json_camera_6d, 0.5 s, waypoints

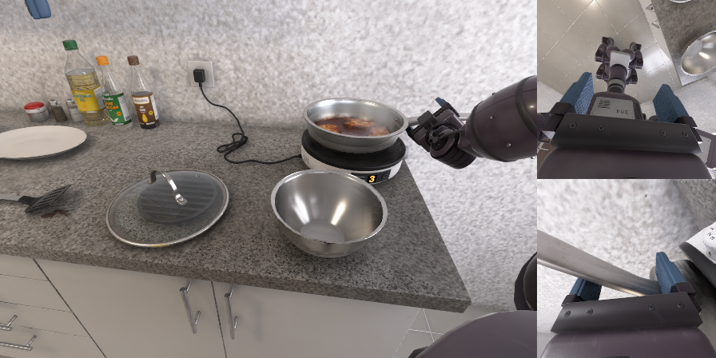R 415 -162 744, 11 -57 81, -62 60 51, 82. L -197 -102 160, 0 82 58, 80 -35 49, 94. Camera 1343, 0 -82 -58
{"right": {"position": [0.415, -0.162, 0.744], "rotation": [0.777, 0.562, 0.284, -0.620, 0.600, 0.505], "gripper": 0.082}, "left": {"position": [-0.197, -0.102, 0.160], "rotation": [-0.600, -0.462, 0.653, 0.800, -0.347, 0.490], "gripper": 0.094}}

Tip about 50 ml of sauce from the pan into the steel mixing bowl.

{"right": {"position": [0.416, -0.162, 0.744], "rotation": [0.778, 0.562, 0.282, -0.618, 0.603, 0.503], "gripper": 0.052}, "left": {"position": [-0.197, -0.102, 0.160], "rotation": [-0.600, -0.462, 0.653, 0.800, -0.347, 0.489], "gripper": 0.094}}
